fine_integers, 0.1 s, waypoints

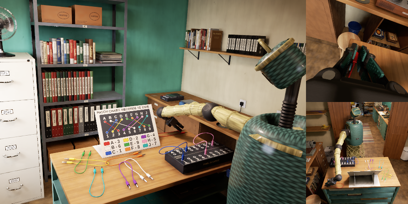R 948 -677 856, -25 -73 -64, -95 32 1, 12. Camera -149 907 1575, 64 -72 -26, -74 -67 5
94758,-67732,85633,13697,-19056,6333,1248

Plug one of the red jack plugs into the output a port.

94681,-67688,88360,13779,-19127,6202,0
